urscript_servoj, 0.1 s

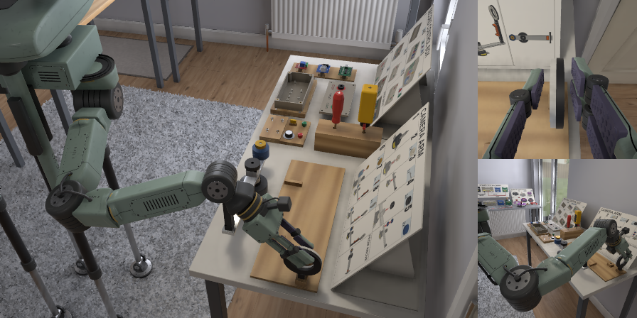R joints 86 81 -73 95 -112 62 17, 809 -377 116, 72 -12 -68, -16 -99 0, 30. Torso joints 591. Base. Camera 810 -1052 975, -14 74 -66, 99 14 -5
servoj([1.4990, 1.4061, -1.2746, 1.6643, -1.9494, 1.0891, 0.3036])
rq_move(191)
set_torso([0.591])
set_base([0.000, 0.000, 0.0000])

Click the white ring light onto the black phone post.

rq_move(255)
set_base([0.000, 0.000, 0.0001])
